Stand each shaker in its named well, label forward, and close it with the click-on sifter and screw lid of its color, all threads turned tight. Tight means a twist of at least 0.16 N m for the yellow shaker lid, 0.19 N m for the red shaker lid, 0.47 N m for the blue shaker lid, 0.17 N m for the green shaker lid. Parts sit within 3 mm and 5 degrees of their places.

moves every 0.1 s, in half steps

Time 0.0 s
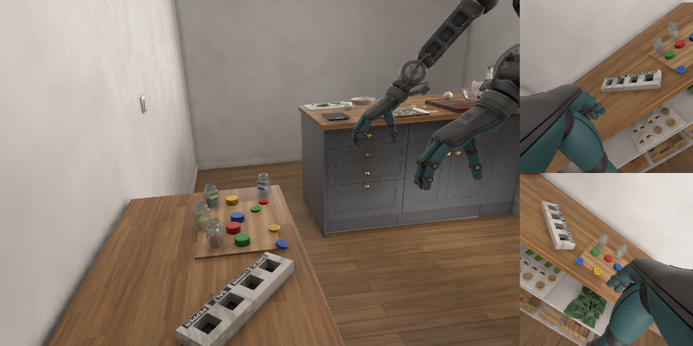C521 R588582516501600500401501490096t515488623i521606624m504606625r487607622e676471520 L590572411501600500599499511096t515512623i521394624m504394625r487393622e624529323

hold
R500496500 L500494500
R500482500e500482500 L500482500e500482500
R500466500e499464502 L500466500e500466500
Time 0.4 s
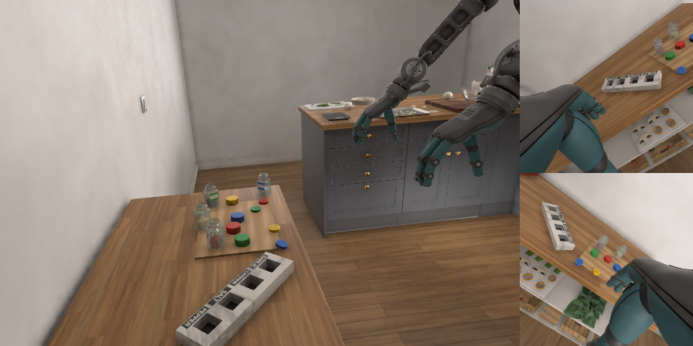C521 R588579516501600501401501490096t515488623i521606624m504606625r487607622e676470520 L590569411501600500599499511096t515512623i521394624m504394625r487393622e624528323

R499454502e500454500 L499454502e500454500
R500448500e505454496 L500448500e500452500
R500448500e507456498 L500450500e500454500
R500458500e500458500 L500458500e500458500
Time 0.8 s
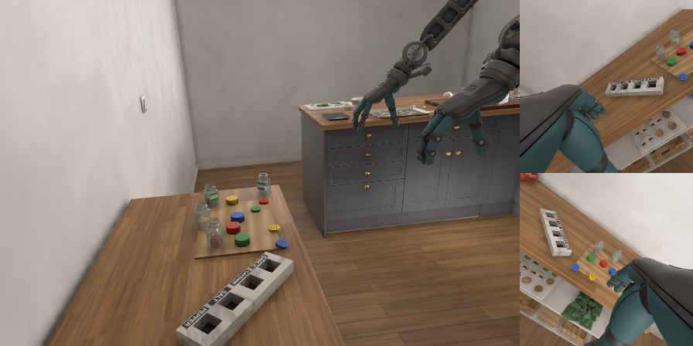C521 R588568516500600501401501490096t515488623i521606624m504606625r487607622e677460520 L590559411501600500599499511096t515512623i521394624m504394625r487393622e624517323

R500460500e497458500 L500460500e500460500
R501458498e500458500 L500458500e500458500
R500460500e500460500 L500460500e500458500
R500472500e493464502 L500470500e500464500
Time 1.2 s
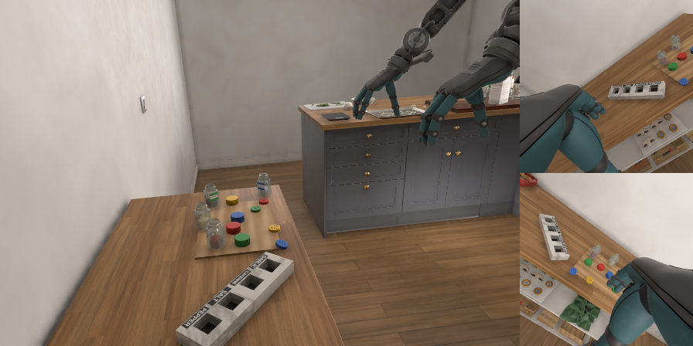C521 R588560516501600501401501490096t515488623i521606624m504606625r487607622e677451520 L590550411501600500599499511096t515512623i521394624m504394625r487393622e624508323

R500486500e492478504 L500486500e500480500
hold
hold
hold
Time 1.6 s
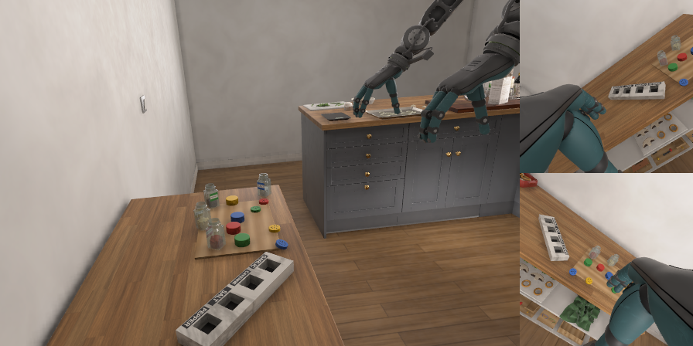C521 R588559516501600500401501490096t515488623i521606624m504606625r487607622e676448520 L590549411501600500599499511096t515512623i521394624m504394625r487393622e624506323

hold
hold
B504500500
B513500500
B524500500
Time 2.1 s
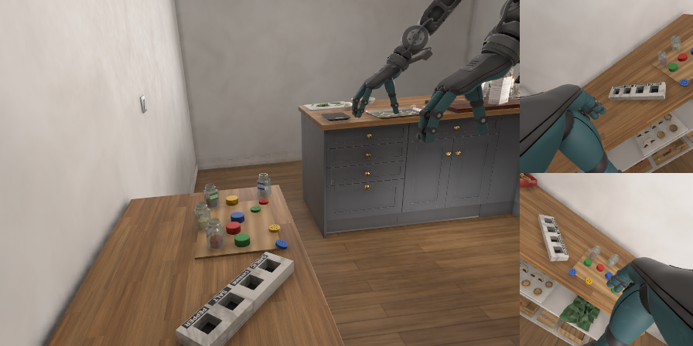C521 R586559516501600501401501490096t515488623i521606624m504606625r487607622e674448520 L588549411501600500599499511096t515512623i521394624m504394625r487393622e621506323

B534500500
B542500501
B550500501
B557500501
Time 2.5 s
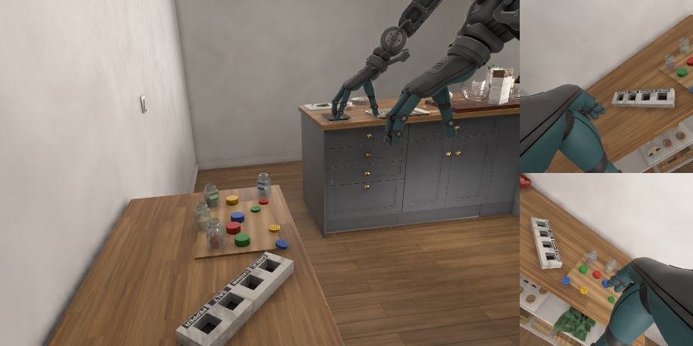C521 R569559514501600500401501489096t515488623i521606624m504606625r487607622e656448518 L571549409501600500599499511096t515512623i521394624m504394625r487393622e604506321

B562500500
B565500500
B567499501
B568499501
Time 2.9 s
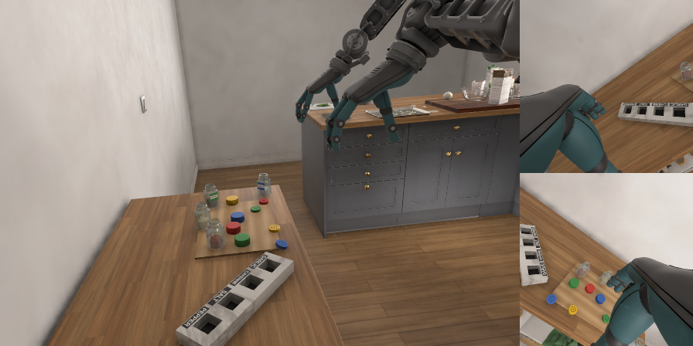C521 R540559511501600500401501489096t515488623i521606624m504606625r487607622e628448515 L543549406501600500599499511096t515512623i521394624m504394625r487393622e576506318

B567500501
B565500500
B561500500
B555500501
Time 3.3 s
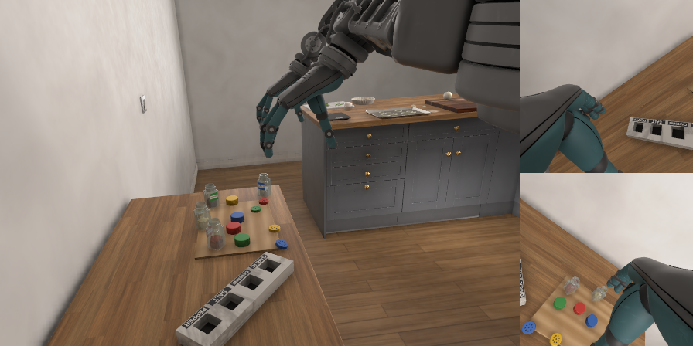C521 R512559508501600501401501489096t515488623i521606624m504606625r487607622e600448512 L514549403501600500599500511096t515512623i521394624m504394625r487393622e548506315

B548499501
B540499500
B532500500
B522500501
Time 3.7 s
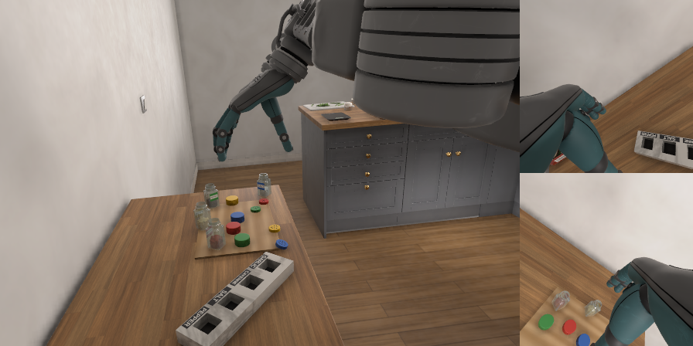C521 R494559506501600501401501489096t515488623i521606624m504606625r487607622e582448510 L496549401501600500599499511096t515512623i521394624m504394625r487393622e530506313

B512500500
B504500503
B500500515
B499500532
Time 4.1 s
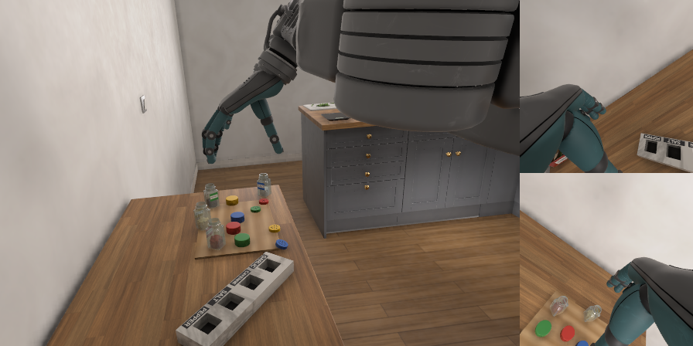C521 R489559504501600501401501487096t515488623i521606624m504606625r487607622e577448509 L493549399501600500599499513096t515512623i521394624m504394625r487393622e529506311

B500500548
B500500560
B501500566
B501500565
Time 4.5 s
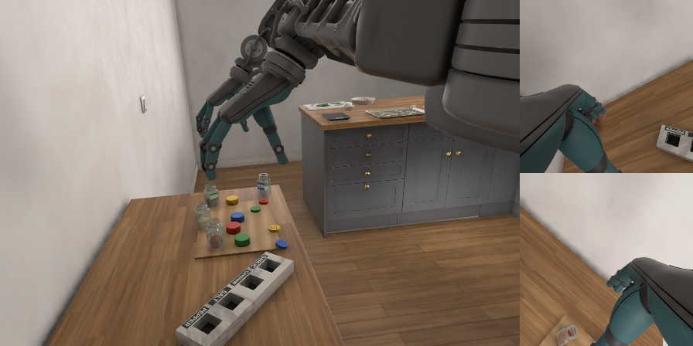C521 R473559482501600501404501471096t515488623i521606624m504606625r487607622e559448502 L495549379501600500596499530096t515512623i521394624m504394625r487393622e545506299

B500500559
B500500548
B500500533
B500500516
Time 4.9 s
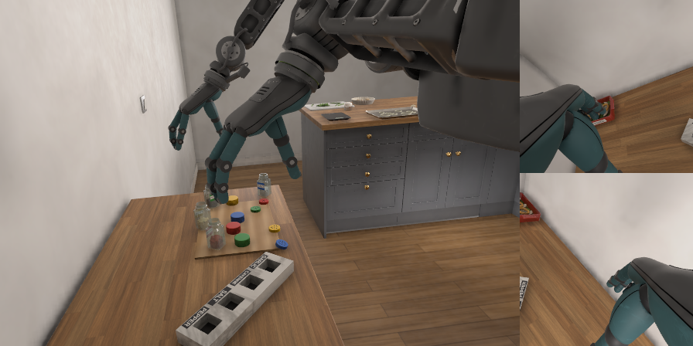C521 R462559461501600501410501457096t515488623i521606624m504606625r487607622e544448494 L499549362501600500590499543096t515512623i521394624m504394625r487393622e560506291

hold
hold
hold
hold
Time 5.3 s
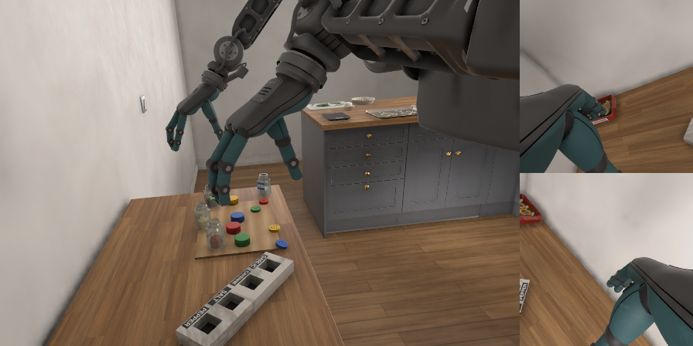C521 R462559460500600501410501456096t515488623i521606624m504606625r487607622e543448494 L499549362501600500590499544096t515512623i521394624m504394625r487393622e561506290

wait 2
Ri501500500m501500500r500484501
Ri502500500r500456492
Rm502500500r502437465
Ri502500500r503451448
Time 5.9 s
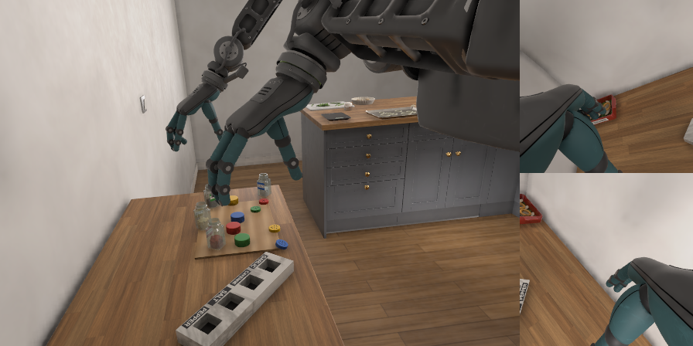C521 R462559460500600501410501456096t515488623i523605624m505606625r488562613e543448494 L499549362501600500590499544096t515512623i521394624m504394625r487393622e561506290

Rr502477456
hold
Rr500500492
R499500502t500503501i500496501m500496500r500501496
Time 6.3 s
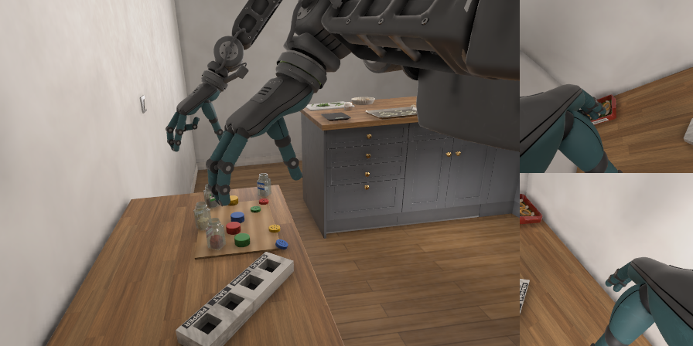C521 R462559460500600501410501456096t515488623i524605624m506606625r490539569e543448494 L499549362501600500590499544096t515512623i521394624m504394625r487393622e561506290

R497510518500502500500t500512501i500485501m500488500 L500498500
R496524539500504500500m500488500 L500494500
R492538564500506500500t500513500i500489500m500488500 L500486500
R488550583500510500500t500511500i500489500m500488500 L500480500
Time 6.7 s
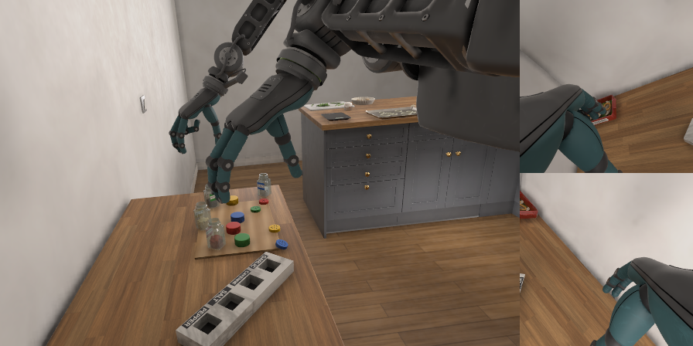C521 R461563468500600501409501459077t515500624i524590625m506594625r490540566e543452499 L499548362501600500590499544096t515512623i521394624m504394625r487393622e561505290

R488558593500512500500t500512500i500495500m500488500 L500472500
R488558596500514500500t500507500i500496500m500495500 L500468500
R487558598502516501500t500505500i500497500m500496500 L500462500
R487558598502516501500t500505500i500496500m500497500 L500458500
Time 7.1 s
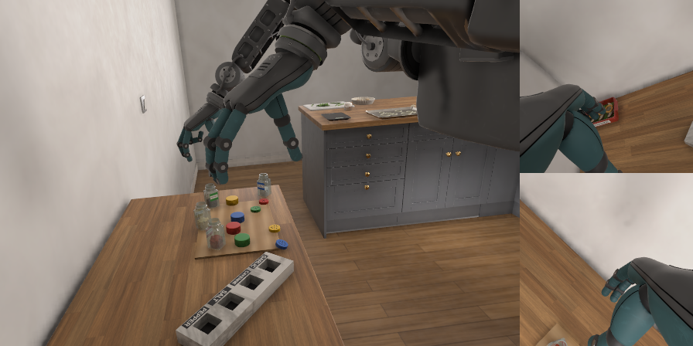C521 R458576489500600500405500469058t515511624i524584626m506584625r490540566e542464509 L499541362501600500590499544096t515512623i521394624m504394625r487393622e561502291

R487560598502516501500t500501500i500498500m500498500 L500454500
R485558596500516500500t500508499i500496499m500496499r500500499 L502454501
R485558596500518500500t500499500i500500499m501500500r501500500 L500452500e502472504
R487558598502518501500i500501500 L500450500e502468507
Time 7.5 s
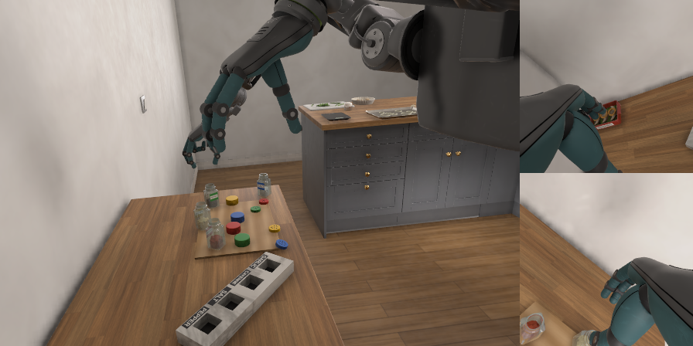C521 R455588510500600500402500480049t515516624i524579625m506580625r490540566e541478518 L499531362501600500590499544096t515512623i521394624m504394625r487393622e561497292

R488560596503518500500m500501500 L500450500e505460506
R488560596503516500500 L502452501e509454504
R487558595502516501500r499500500 L500454500e509458504
R487560595500516500500 L500456500e505470506
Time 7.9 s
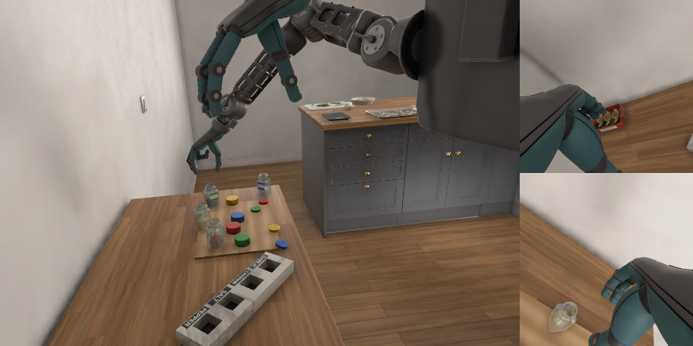C521 R452601531501600501400501493054t515513624i524582625m506581625r491540566e541493523 L499520362501600500590499544096t515512623i521394624m504394625r487393622e563489293

R485560596500516500500 L502458501e502480507
R487560595502514501500 L500464500e508470506
R488558586502512501500 L500470500e511466506
R491552576502510501500 L498474499e509472504
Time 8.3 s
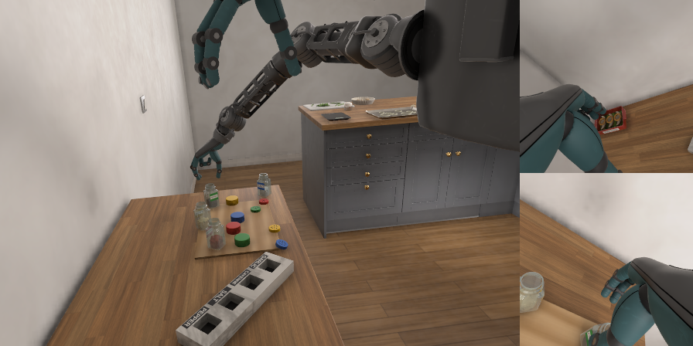C521 R449614551501600500400501503054t515512624i524582625m506581625r490540566e536510523 L500512362501600500590499544096t515512623i521394624m504394625r487393622e564483294

R493540557502508501500 L500482500e506484502
R496530539 L502488501e503488502
R497518520 L500494500
R498506509502502501500
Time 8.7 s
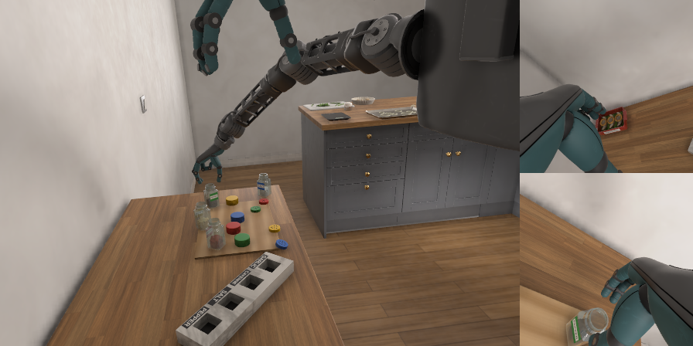C521 R448621560500600500400500507054t515512624i524582625m506581625r490540566e531521520 L500509362501600500590499544096t515512623i521394624m504394625r487393622e565480295

hold
hold
R498518499t500504500i500496500m500497500
R498534499i500498500m500499500
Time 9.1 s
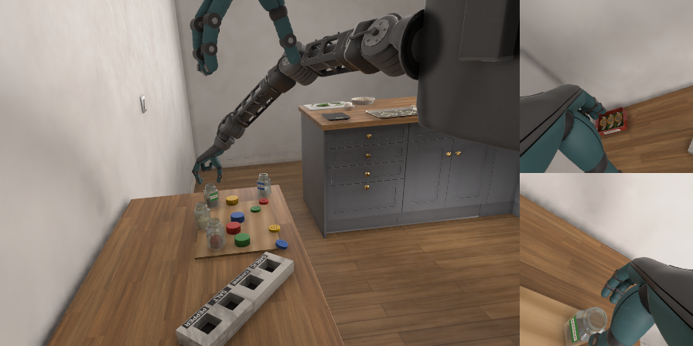C521 R448622561500600501400500507053t515513624i524581625m506581625r490540566e531522519 L499509362501600500590499544096t515512623i521394624m504394625r487393622e565480295

R500538497t500509500i500496500m500496500r500500498
R500526500t500503500i500498500m500499500r501500500
R500514503t500508499i500495500m500495500r500500498
Rt500497500i500499500m500499500r500500501
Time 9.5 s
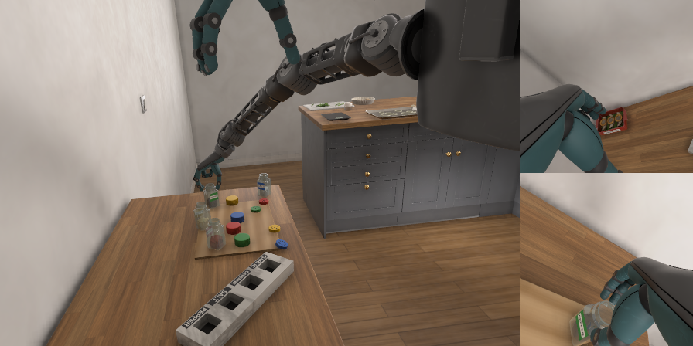C521 R448628561500600501400500507043t515520624i524577625m506577625r490540565e529528517 L499509362501600500590499544096t515512623i521394624m504394625r487393622e565480295

R500500500
Rt500504500i500494500m500495500
Rt500511500i500488500m500489500
Rm500489500
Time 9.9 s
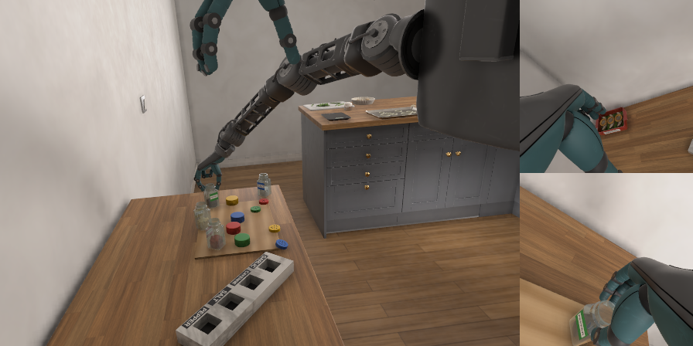C521 R448628561500600501400500507034t515522624i524571626m506572625r490540566e529528517 L499509362501600500590499544096t515512623i521394624m504394625r487393622e565480295

Rt500503499i500500499m500501499
Rt501510497i499499498m500500498r500500497
Rt502517496i499496498m500497498
Rt501515496i499493498m500494498r500500497
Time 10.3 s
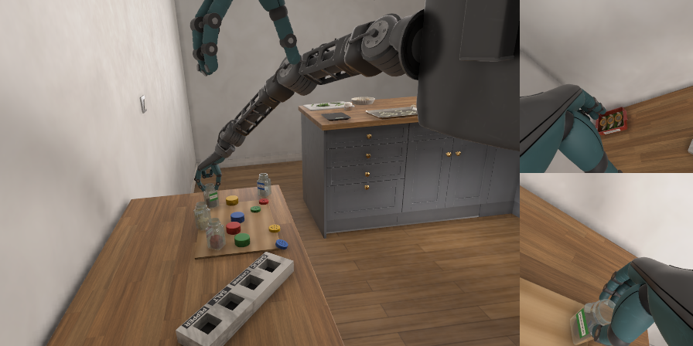C521 R448628561500600501400500507033t515525624i524572625m506572625r490540564e529528517 L499509362501600500590499544096t515512623i521394624m504394625r487393622e565480295

Rt501514497i499490498m500491498r500500497
Rt501514497
Rr500500497
Rt501515496r500501497
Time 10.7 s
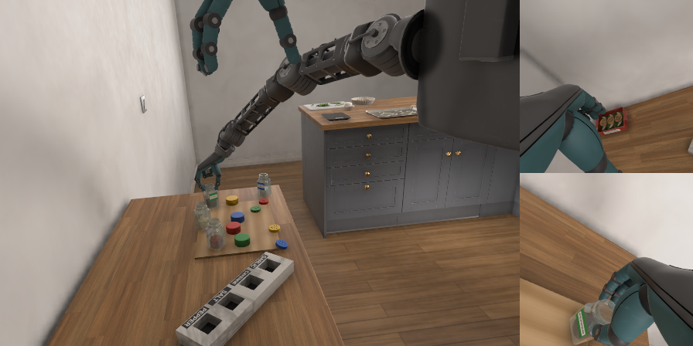C521 R448628561500600501400500507032t515524624i524571625m506571625r490541561e529528517 L499509362501600500590499544096t515512623i521394624m504394625r487393622e565480295

R500496500
R500474500501494498500t501516496r500501497
R501446496501486498500
R500418483500472500500
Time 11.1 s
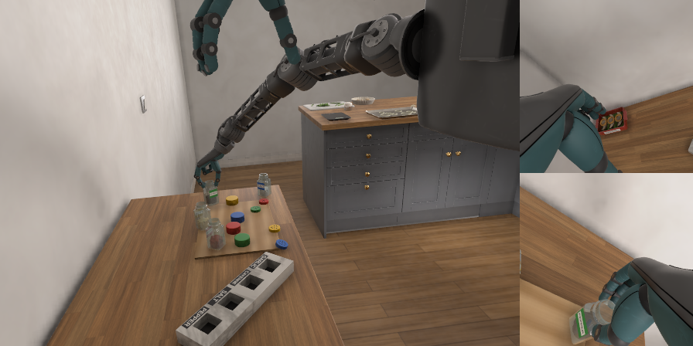C521 R448623560501600502400500502032t515524624i524570625m506571625r490542557e530523519 L499509362501600500590499544096t515512623i521394624m504394625r487393622e565480295

R504406461500458500500r500501499
R507412433500450500500
R510426413498444499500e537446520
R511444398498438499500
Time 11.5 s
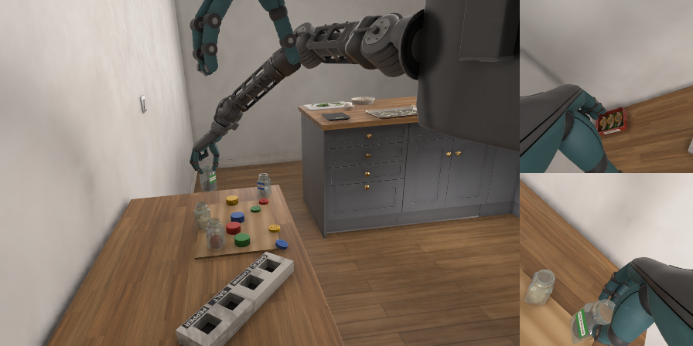C521 R450605547500600502405501468032t515524624i524570625m506571625r490543556e538508524 L499509362501600500590499544096t515512623i521394624m504394625r487393622e565480295

R511460391498436499500
R512474387498432499500
R512482384498430499500
R513490385498428499500
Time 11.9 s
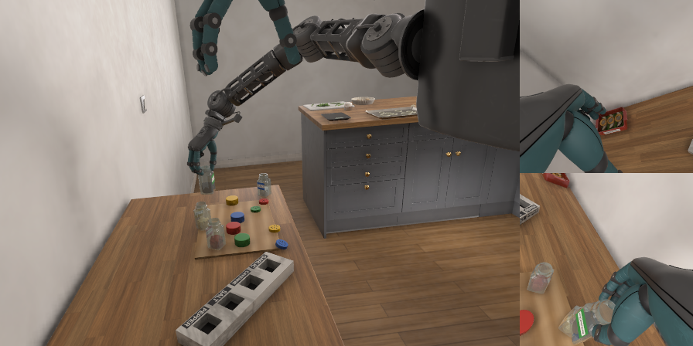C521 R452599523500600502432501426031t515524624i524570625m506571625r490543556e540505525 L499509362501600500590499544096t515512623i521394624m504394625r487393622e565480295

R512496387498428499500
R511500391498428499500
R510504393498428499500
R512506394500430500500
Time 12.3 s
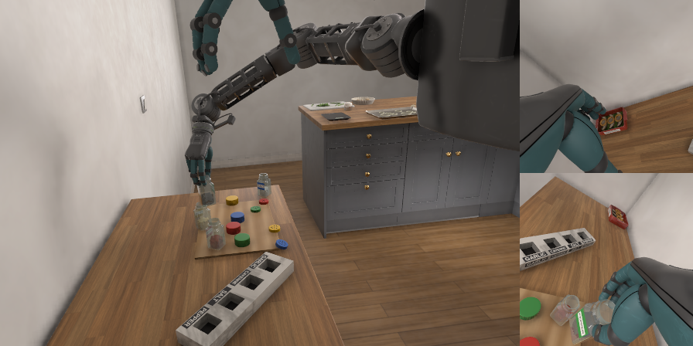C521 R455599499500600501480501402031t515524624i524570625m506571625r490543556e534510522 L499509362501600500590499544096t515512623i521394624m504394625r487393622e565480295

R510508396500430500500
R512510397498430499500
R510514396500430497500
R510514396501430498500
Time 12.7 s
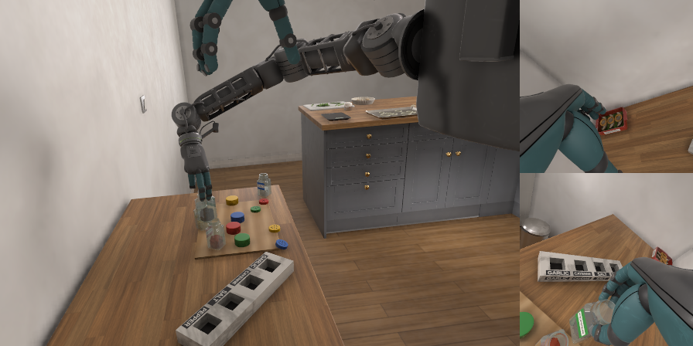C521 R458601477500600501533501406031t515524624i524570625m506571625r490543556e525520516 L499509362501600500590499544096t515512623i521394624m504394625r487393622e565480295

R510516396500430500500
R512518394500430500500
R511520391500430500500e443544430
R511522388500430500500e443540420
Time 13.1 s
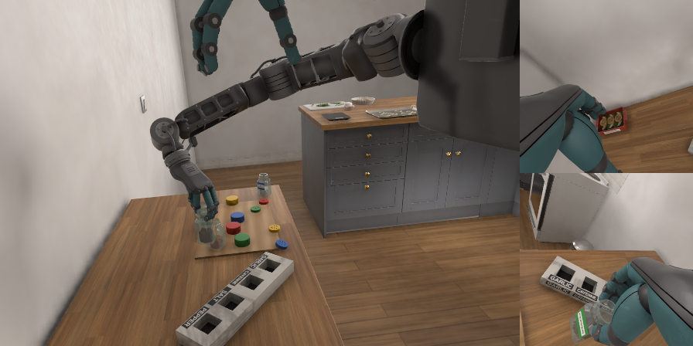C521 R460606454499600501576501435031t515524624i524570625m506571625r490543556e513530503 L499509362501600500590499544096t515512623i521394624m504394625r487393622e565480295

R511524388501430498500e444538408
R512526387501434498500e449534402
R513528385500436500500e454528398 L500500500
R514530388500440500500
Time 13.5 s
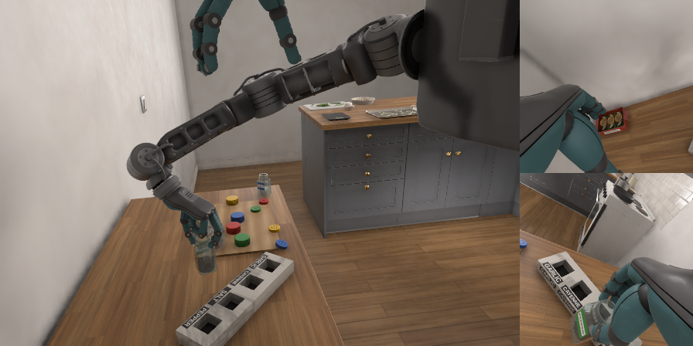C521 R463612429500600500598500481031t515524624i524570625m506571625r490543556e502537482 L499509362501600500590499544096t515512623i521394624m504394625r487393622e565480295

R511530391500444500500
R511530398500452500500
R510528413500462500500
R508524436500474500500
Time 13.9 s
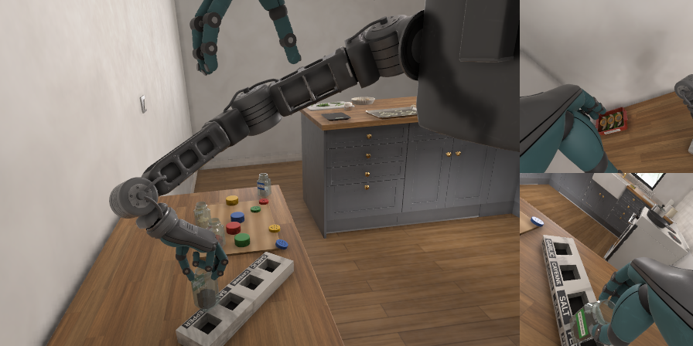C521 R465618407500600500598500518031t515524624i524570625m506571625r490543556e498542459 L499509362501600500590499544096t515512623i521394624m504394625r487393622e565480295

R504518458500482500500
R500510480
hold
hold
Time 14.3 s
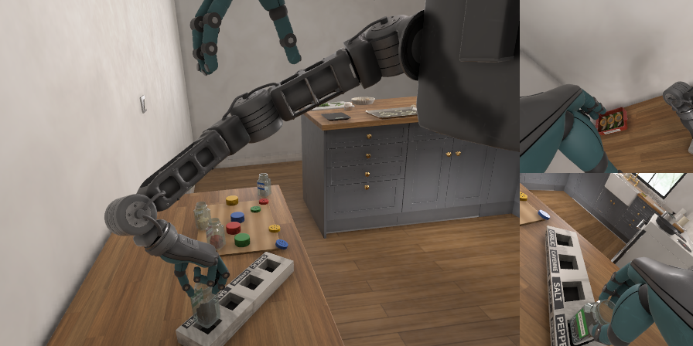C521 R466621402500600500597500526031t515524624i524570625m506571625r490543556e498543452 L499509362501600500590499544096t515512623i521394624m504394625r487393622e565480295

hold
hold
hold
hold
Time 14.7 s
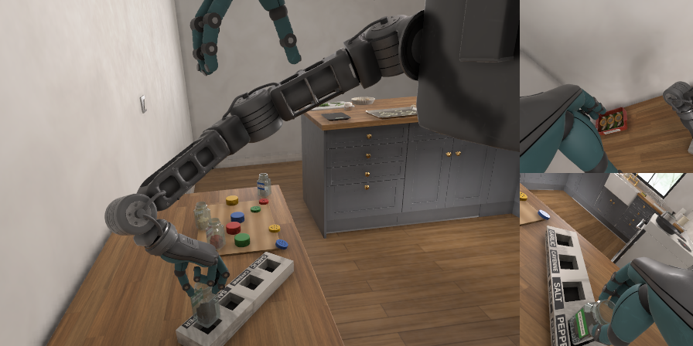C521 R466621402500600500597500525031t515524624i524570625m506571625r490543556e498543452 L499509362501600500590499544096t515512623i521394624m504394625r487393622e565480295

hold
R501500498500498500500
R500504497
R501506496498498499500
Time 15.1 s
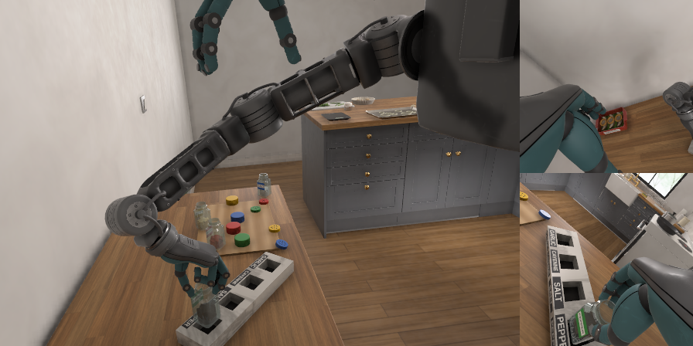C521 R466622401500600500597500526031t515524624i524570625m506571625r490543556e498543451 L499509362501600500590499544096t515512623i521394624m504394625r487393622e565480295

R500508497
R500508500
R500510500
R500510500
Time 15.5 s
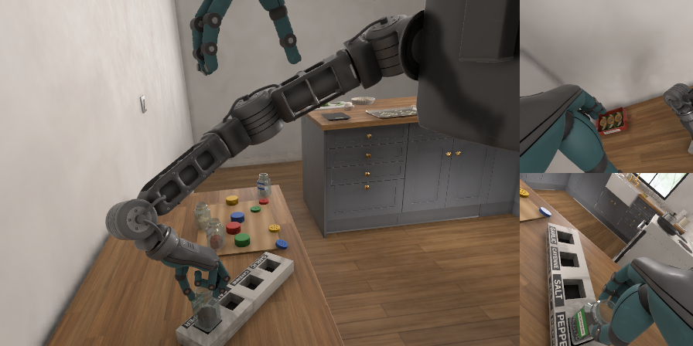C521 R466624401501600500596499527031t515524624i524570625m506571625r490543556e498544450 L499509362501600500590499544096t515512623i521394624m504394625r487393622e565480295

R498510499
R500510500
R500508500
R500508500
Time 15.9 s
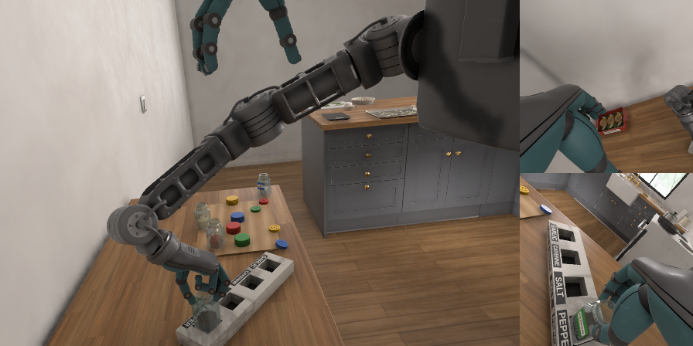C521 R466626401501600500596499527031t515524624i524570625m506571625r490543556e498545449 L499509362501600500590499544096t515512623i521394624m504394625r487393622e565480295

R500510500
R500510500
R500510500
R500510500
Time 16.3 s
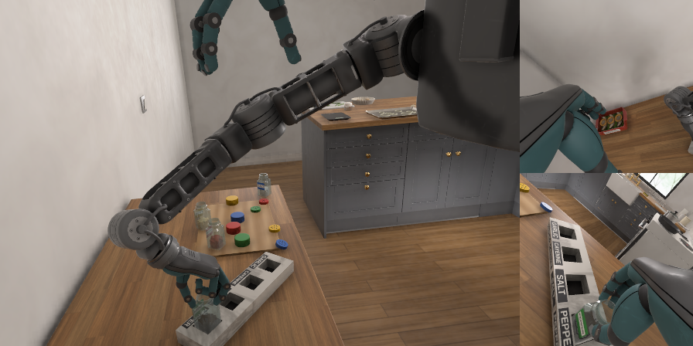C521 R466628401501600500596499526031t515524624i524570625m506571625r490543556e499546448 L499509362501600500590499544096t515512623i521394624m504394625r487393622e565480295

R500510500
R500508500t502516496i498492499
hold
hold
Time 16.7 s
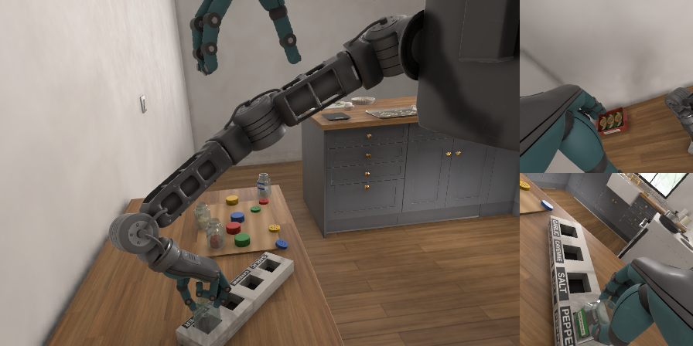C521 R466630401501600500596499527032t516524624i524571625m506571625r490543556e499547447 L499509362501600500590499544096t515512623i521394624m504394625r487393622e565480295

hold
hold
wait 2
Rt501508498i499496499m500496499
R500496500t500499500i500499500m500499500
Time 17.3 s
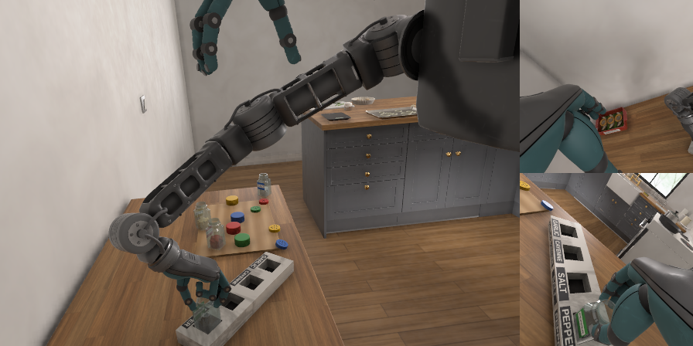C521 R466630401501600500596499527032t516524624i524571625m506571625r490543556e499547447 L499509362501600500590499544096t515512623i521394624m504394625r487393622e565480295

R502476501t500498500i500502500m500502500
R502454504i500501500m500501500
R502446524500498500500t500499500i500503500m500503500
R507452550500494500500t500491500i500509500m500510500r500499503
